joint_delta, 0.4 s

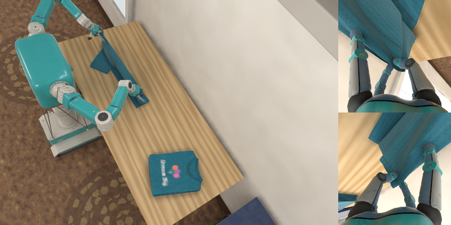R joints 72 89 -65 118 73 -63 53, 511 -374 181, 53 1 -85, 85 0 53, 0, tips 0 -1 121, 79 0 121, 0 13 123, -75 0 122. L joints 93 74 -83 128 -114 71 -99, 483 241 183, 54 -1 -84, -84 0 -54, 1, tips 0 5 122, 84 0 118, 0 -10 123, -75 0 121. Torso joints 365. Base. Camera 9 -1159 1691, 36 32 -88, 85 -50 16

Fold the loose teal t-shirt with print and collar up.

R541448517406515474454500t500523481i500500500m500465471r500500500 L535474503399534483428499t500476481i501500500m500535470r500500500 B500500500
